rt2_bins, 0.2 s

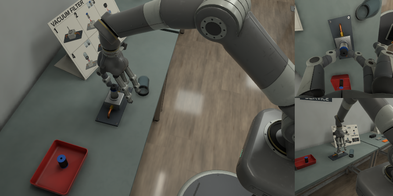R 700 -1 131, 0 0 -100, -100 1 0, 22, tips 0 -24 176, 30 95 176, 0 21 178, -30 95 176. Camera 277 573 936, 26 -57 -78, -88 -48 5

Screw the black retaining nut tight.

0 128 128 128 127 128 205 206 128 125 128 128 135 124 128 131 128 128 136 124
